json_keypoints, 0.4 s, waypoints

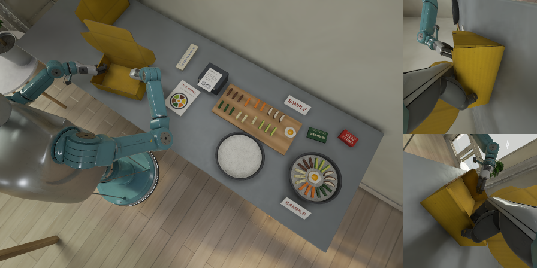R 503 -141 63, 34 8 -94, 2 100 10, 4, tips 14 32 124, 18 50 125, 4 52 124. L 510 102 52, 75 -8 -66, 1 99 -11, 4, tips 15 -36 121, 21 -54 122, 4 -57 122. Base. Camera 63 -655 1066, 24 12 -96, 31 -95 -5
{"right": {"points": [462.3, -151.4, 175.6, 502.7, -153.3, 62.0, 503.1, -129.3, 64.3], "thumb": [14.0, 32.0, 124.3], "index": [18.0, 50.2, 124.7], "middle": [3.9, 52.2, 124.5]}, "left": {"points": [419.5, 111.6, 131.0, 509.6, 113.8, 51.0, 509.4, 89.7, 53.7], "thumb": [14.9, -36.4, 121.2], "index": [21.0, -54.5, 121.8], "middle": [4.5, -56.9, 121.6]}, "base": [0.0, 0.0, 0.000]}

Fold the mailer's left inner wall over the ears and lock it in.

{"right": {"points": [462.0, -148.5, 176.1, 502.7, -147.0, 62.7, 502.9, -127.1, 64.9], "thumb": [18.8, 62.7, 111.2], "index": [19.5, 34.2, 116.8], "middle": [4.3, 47.6, 122.2]}, "left": {"points": [418.4, 116.4, 127.2, 509.0, 113.6, 48.0, 508.9, 93.8, 51.0], "thumb": [19.5, -65.8, 107.7], "index": [19.9, -39.4, 116.1], "middle": [4.3, -48.2, 119.6]}, "base": [-0.1, -0.6, 0.000]}
